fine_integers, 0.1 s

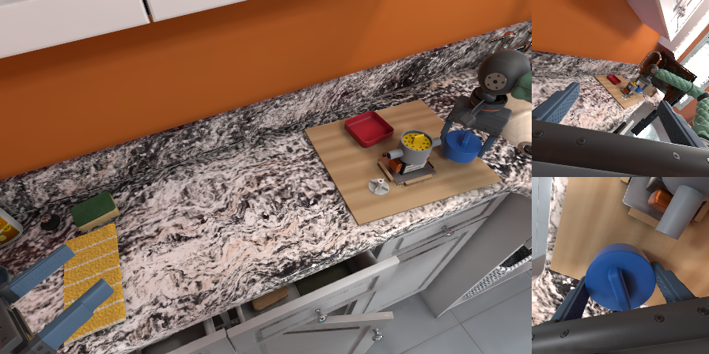R 395 -758 964, 0 0 -100, 99 13 0, 84. L 625 39 1214, 10 -99 -7, -93 -12 34, 110. Camera 331 -14 1584, 46 -43 -77, -73 -68 -6
39549,-75785,96391,-20670,-23612,-20,8362,62504,3914,121381,14740,-9307,10009,11000

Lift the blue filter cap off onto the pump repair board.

39574,-75771,94498,-21273,-23051,-22,10962,62493,3917,121388,14727,-9308,10021,11000
